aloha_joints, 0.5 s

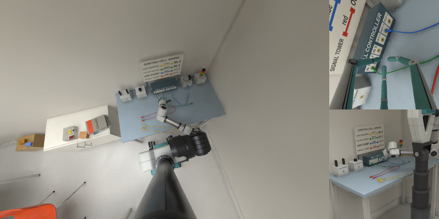R joints 8 21 -47 105 -28 -72 -110, 590 -155 78, 77 -21 -61, -59 16 -79, 23, tips 0 -18 199, 16 9 200, -16 9 200. Torso joints 480. Base. Camera 29 -21 1179, 35 -9 -93, -27 -96 0
[0.138, 0.373, -0.814, 1.835, -0.492, -1.264, -1.921, 0.13, 0.000, -0.018, 0.199, 0.016, 0.009, 0.200, -0.016, 0.009, 0.200, 0.480, 0.000, 0.000, 0.000]

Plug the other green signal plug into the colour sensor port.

[0.056, 0.281, -0.722, 1.803, -0.704, -1.520, -1.711, 0.13, 0.000, -0.018, 0.199, 0.016, 0.010, 0.200, -0.016, 0.010, 0.200, 0.480, 0.000, 0.000, 0.000]
